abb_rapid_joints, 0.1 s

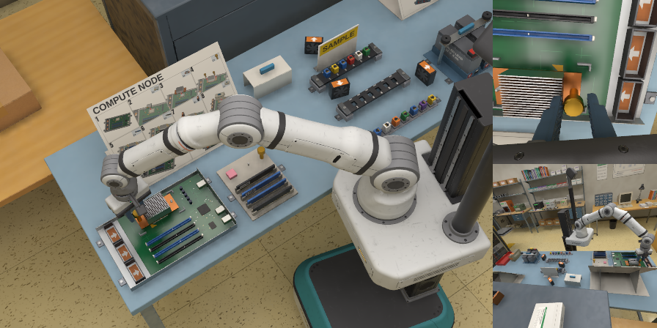R joints 20 57 70 0 54 -132, 695 -227 72, 0 0 -100, 92 38 0, 29. Torso joints 585. Base. Camera 578 657 1558, -13 -52 -84, -94 33 -6
MoveAbsJ [19.7,56.5,69.8,0.0,53.9,-132.3], vmax, fine, tool0;
g_MoveTo 28.9;
Set_torso [585.0];
Set_base [0.0,0.0,0.0];

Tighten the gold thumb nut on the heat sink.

MoveAbsJ [19.8,56.2,70.4,0.4,53.5,-160.6], vmax, fine, tool0;
Set_base [0.2,0.0,0.0];
